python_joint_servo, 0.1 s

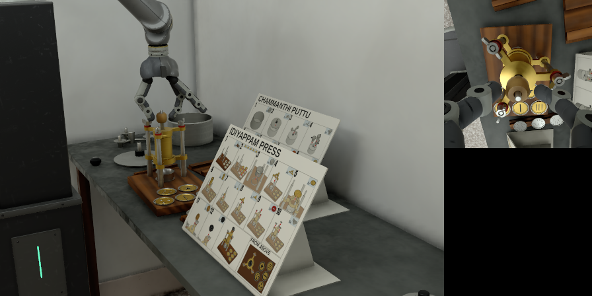R joints 36 29 -49 121 20 51 -22, 160 -442 1019, 3 -1 -100, -15 -99 0, 42, tips 0 -33 175, 30 120 161, 0 31 178, -30 121 160. Torso joints 843. Base. Camera -1524 175 1437, 86 -42 -29, -44 -90 -3
arm.servo_j([0.636, 0.503, -0.849, 2.107, 0.353, 0.891, -0.377])
arm.gripper.move(0.042)
arm.move_thumb(0.000, -0.033, 0.175)
arm.move_index(0.030, 0.120, 0.161)
arm.move_middle(0.000, 0.031, 0.178)
arm.move_ring(-0.030, 0.121, 0.160)
torso.move(0.843)
base.move(0.000, 0.000, 0.000)

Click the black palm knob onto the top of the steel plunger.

arm.move_thumb(0.000, -0.034, 0.175)
arm.move_index(0.030, 0.124, 0.158)
arm.move_middle(0.000, 0.032, 0.178)
arm.move_ring(-0.030, 0.125, 0.157)
